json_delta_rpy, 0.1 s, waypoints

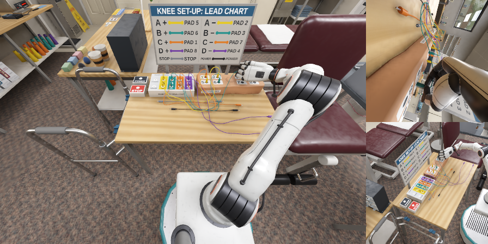R 786 -231 111, 92 12 -38, -11 99 5, 0, tips 24 55 155, 27 75 158, 9 62 96, -14 59 86, -30 58 78. Base. Head 0 54. Camera 13 156 625, 58 0 -81, 0 -100 0

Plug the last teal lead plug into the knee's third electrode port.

{"arm": {"position": {"x": 0.2, "y": 0.2, "z": -10.8}, "rotation": {"roll": 0.0, "pitch": 1.0, "yaw": -0.2}, "thumb": {"thumb_x": 2.6, "thumb_y": 13.1, "thumb_z": -7.1}, "index": {"index_x": 2.5, "index_y": -13.0, "index_z": -8.1}, "middle": {"middle_x": -0.1, "middle_y": 0.0, "middle_z": 0.2}, "ring": {"ring_x": 0.3, "ring_y": -0.3, "ring_z": -1.6}, "little": {"little_x": 0.3, "little_y": 0.2, "little_z": -0.8}}, "base": {"forward": 0.1, "left": 0.0, "turn_left": 0.0}, "head": {"pan": -0.6, "tilt": -0.3}}
